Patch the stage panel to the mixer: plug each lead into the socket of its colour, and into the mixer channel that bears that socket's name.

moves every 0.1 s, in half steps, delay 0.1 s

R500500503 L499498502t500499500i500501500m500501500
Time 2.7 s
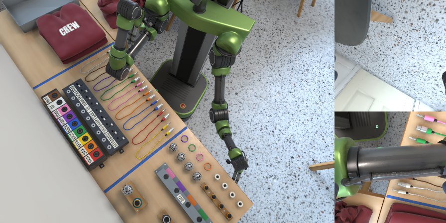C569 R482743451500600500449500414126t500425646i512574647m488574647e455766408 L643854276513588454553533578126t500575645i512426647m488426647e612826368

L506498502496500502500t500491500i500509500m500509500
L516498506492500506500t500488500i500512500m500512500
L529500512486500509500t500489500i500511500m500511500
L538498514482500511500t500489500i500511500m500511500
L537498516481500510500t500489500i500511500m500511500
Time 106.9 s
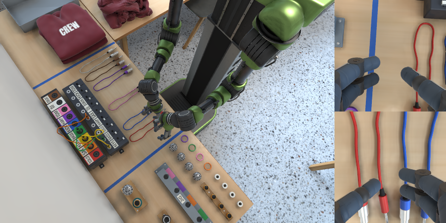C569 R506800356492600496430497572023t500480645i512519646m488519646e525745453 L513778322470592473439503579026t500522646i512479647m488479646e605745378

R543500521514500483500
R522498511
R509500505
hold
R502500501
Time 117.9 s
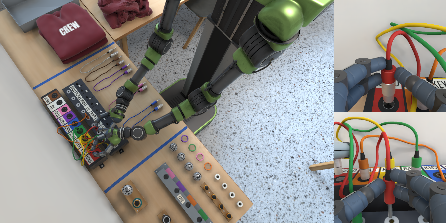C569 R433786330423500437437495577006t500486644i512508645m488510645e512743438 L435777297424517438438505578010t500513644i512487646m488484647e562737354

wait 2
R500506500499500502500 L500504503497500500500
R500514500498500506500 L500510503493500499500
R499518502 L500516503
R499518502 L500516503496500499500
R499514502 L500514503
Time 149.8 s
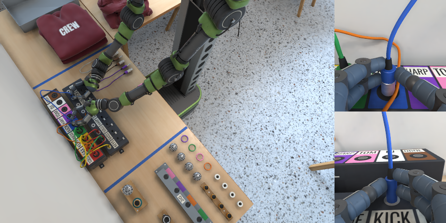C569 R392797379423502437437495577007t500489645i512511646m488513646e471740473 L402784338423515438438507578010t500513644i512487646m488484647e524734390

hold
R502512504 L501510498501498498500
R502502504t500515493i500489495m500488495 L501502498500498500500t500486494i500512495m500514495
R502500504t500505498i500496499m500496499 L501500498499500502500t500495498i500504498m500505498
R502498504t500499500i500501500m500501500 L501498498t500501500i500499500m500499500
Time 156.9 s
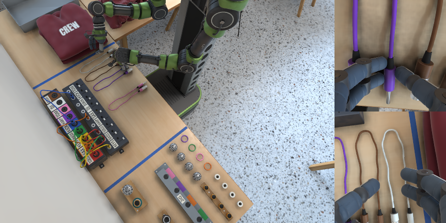C569 R418778446465591479441496580026t500478645i512521646m488521647e507745499 L455811438505600504436500577010t500514646i512488647m488486647e548744411

Lt500486494i500508496m500512495
Lt500479490i500513494m500517493
Lt500479490i500515494m500517493
Lm500518492
Lt500481491
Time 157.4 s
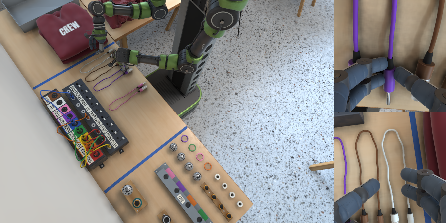C569 R418778445465591479441496580026t500478645i512521646m488521647e507745499 L455811438506600504436501577007t500512644i512489646m488487647e548744411

L503500500
L503484500
L504464498
L507442485497500503500
R506498500501500498500 L516434466495500506500
R523502491505500494500 L528440440491500511500
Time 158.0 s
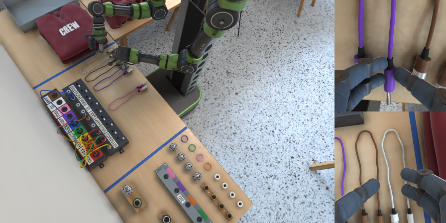C569 R418779445465591479441496580026t500478645i512521646m488521647e507745499 L455807437505600503436501577007t500512644i512489646m488487647e549744411

R545508481510500488500 L537452415485500514500
R572516469516500482500 L543462399484500515500
R589526461519500475500 L544464395483500517500
R600534457522500472500 L545464396484500518500
R606542457523500470500 L544462398484500518500
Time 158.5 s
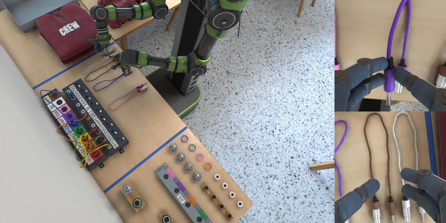C569 R428781441475596486440496580026t500478645i512521646m488521647e507744501 L462796419495600495436501577007t500512644i512489646m488487647e562745409

R606550457523500470500 L541462404483500517500
R605554459523500470500 L538464414484500515500
R598558460522500472500 L532470430487500512500
R590556464519498475500 L525478447489498509500
R573550471516500479500 L515486468
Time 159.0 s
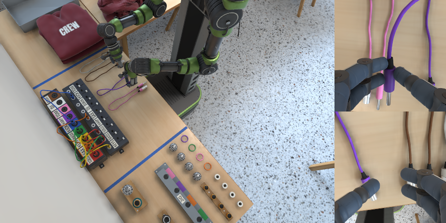C569 R451792431497600504439495579026t500478645i512521646m488521647e503745503 L469788398482597484436500577007t500512644i512489646m488487647e574745411

R555538479512500484500
R533522489
Lt500482492i500515493
hold
hold
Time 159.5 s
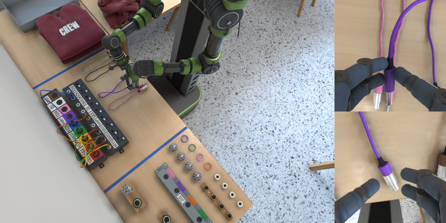C569 R462800426508599512439496579026t500478645i512521646m488521647e500745501 L471786394480596481436501577007t500512644i512489646m488487647e576745412

hold
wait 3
R500500503
hold
hold
hold
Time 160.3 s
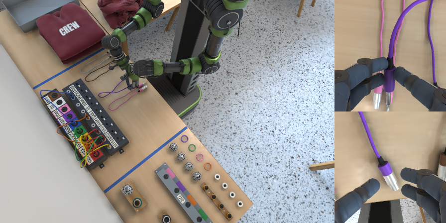C569 R462800426508599512439496579026t500478645i512521646m488521647e500745501 L471786394480596481436501576007t500512644i512489646m488487647e576745412

R503504500500492500500
R505508497500484500500
R507512495500478500500
R505514494500474500500
R504514495500472500500
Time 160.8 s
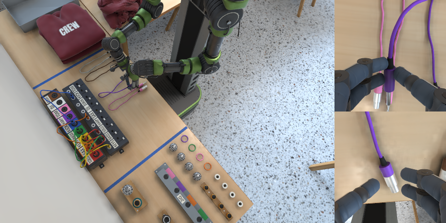C569 R462802426507599512432496573026t500478645i512521646m488521647e499745500 L471786394480596481436501576007t500512644i512489646m488487647e576745412

R504514495500472500500
R505516497500474500500
R504520498500476500500
R501524498500484500500
R501526498
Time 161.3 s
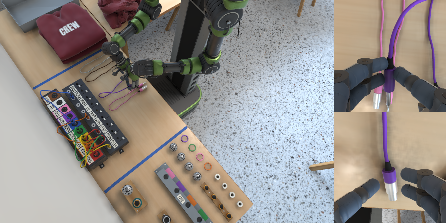C569 R463806425505599514418496558026t500478645i512521646m488521647e497745497 L471786394480596481436501576007t500512644i512489646m488487647e576745412

R502526501
R502524501t500503500i500496500m500496500
R502518501t500504500m500495500
R502512501t500504500i500496500m500495500
Rt500504500i500496500m500495500 Li500516492
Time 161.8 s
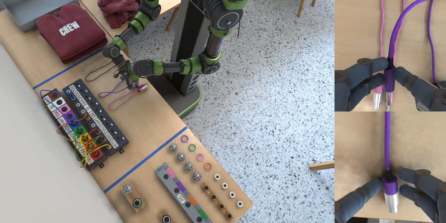C569 R463811425505599514417496556020t500481645i512518646m488517647e496745496 L471786394480596481436501576007t500512644i512489646m488487647e576745412

Rt500504500i500496500m500495500
Rt500499500i500496500m500499500
Rt500499500i500496500
Ri500496500
Ri500496500
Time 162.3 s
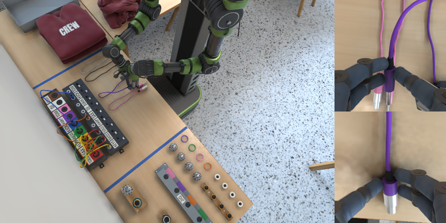C569 R463811425505599514417496556016t500482645i512514646m488516647e496745496 L471786394480596481436501576007t500512645i512489646m488487647e576745412

Ri500495500
hold
Ri500495500
R503502500t500504499i500497499m500496499
Rt500512495i500491496m500489496
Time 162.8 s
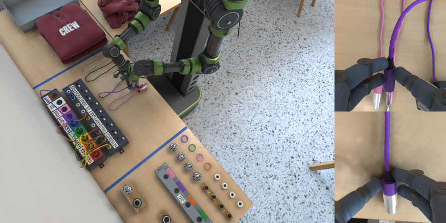C569 R463811425504599514418496556015t500481645i512512647m488515647e496745496 L471786394480596481436501577007t500512645i512489646m488487647e576745412

Rt500519491i500485493m500484493
Rt500519491i500485493m500484493
hold
Rm500484493
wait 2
R503478503 L494494489496502505500
R500456500 L481488476491502511500
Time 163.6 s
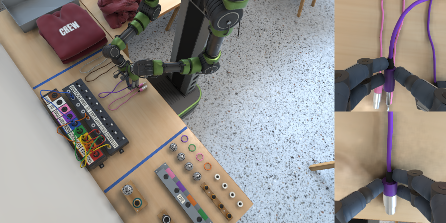C569 R463811424504599514418496556010t500484644i512510646m488513646e496745496 L471786394480596481436501576007t500512645i512489646m488487647e576745412

R489438485493500505500 L470482461486502517500
R474434466488502511500 L461476450481500518500
R456442441479502519500 L455470442478500523500t500483492m500519491
R442452423472504523500 L450464438476500524500
R433458413469504526500 L449462437475502526500
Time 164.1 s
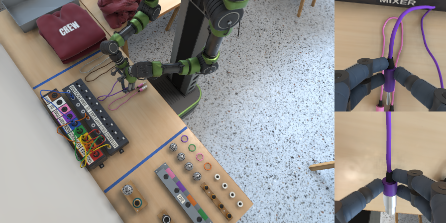C569 R459800419499600508418495557010t500484644i512510646m488513646e495745495 L463782385469591472436502577007t500512645i512489646m488488647e574745412

R431456411468504528500 L450460435474502527500
R431452411467504529500 L453460438474502527500
R434448414467504529500 L453460438474502527500
R433446415467504529500 L455460442474502527500
R435444417467504529500 L456460444474502527500
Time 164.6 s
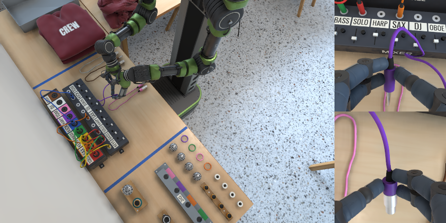C569 R442790400478596485421491561010t500485644i512510646m488513646e491745489 L451774371451576458437503578007t500512645i512490646m488488647e569745411

R433444415465504528500 L458462445474500527500
R433444418465504528500 L459464446476500527500
R435442420465504528500 L461466450476502527500
R435442422467504529500 L464468453474502527500
R438442425465504531500 L467472456474502527500
